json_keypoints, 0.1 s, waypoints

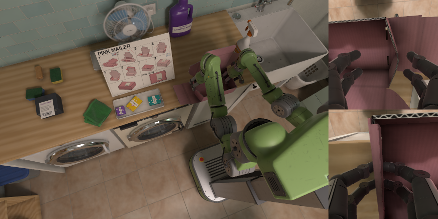R 518 -74 929, 7 7 -99, 2 100 7, 5, tips 19 -16 143, 18 5 139, -18 6 142, -18 -15 143. L 511 136 999, 7 -4 -100, 10 99 -4, 80, tips 19 48 146, 18 -47 147, -18 -48 147, -18 48 147. Base. Camera 64 549 2021, 34 -14 -93, -34 -94 2
{"right": {"points": [509.3, -82.3, 1048.3, 517.9, -86.2, 928.0, 518.3, -61.4, 929.8], "thumb": [18.7, -15.8, 142.6], "index": [18.4, 5.1, 139.3], "middle": [-18.4, 5.6, 141.5], "ring": [-18.4, -15.1, 143.1]}, "left": {"points": [502.8, 140.6, 1119.1, 516.2, 185.1, 997.7, 506.2, 85.9, 1001.2], "thumb": [18.5, 48.3, 146.5], "index": [18.4, -47.5, 146.8], "middle": [-18.4, -47.6, 146.9], "ring": [-18.4, 47.7, 147.1]}, "base": [0.0, 0.0, 0.000]}

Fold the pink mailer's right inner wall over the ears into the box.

{"right": {"points": [508.2, -107.8, 1041.5, 516.9, -91.4, 921.9, 517.5, -60.7, 930.4], "thumb": [18.7, -19.9, 144.2], "index": [18.4, 8.3, 140.0], "middle": [-18.4, 7.6, 142.5], "ring": [-18.4, -20.0, 145.0]}, "left": {"points": [504.1, 133.2, 1118.7, 527.5, 167.9, 994.0, 496.2, 65.5, 1006.3], "thumb": [18.5, 51.5, 146.4], "index": [18.4, -51.6, 146.6], "middle": [-18.4, -51.8, 146.7], "ring": [-18.4, 51.6, 146.9]}, "base": [0.0, 0.1, 0.000]}
